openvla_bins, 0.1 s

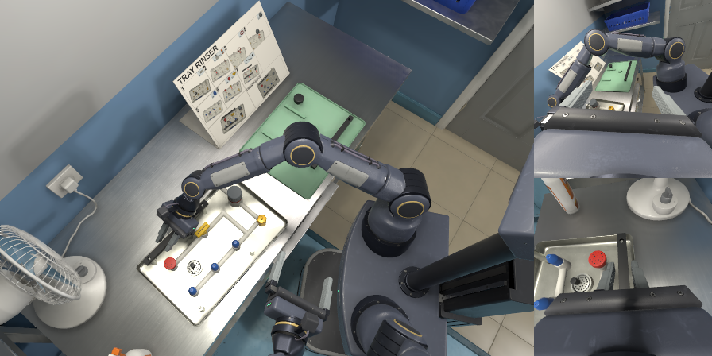R -304 192 1146, -50 78 38, -76 -60 24, 29. L 81 200 831, 27 -69 67, 85 50 18, 110. Camera 1217, 2 -40 -92

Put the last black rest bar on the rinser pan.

129 125 124 128 128 128 67 128 128 128 128 128 128 255
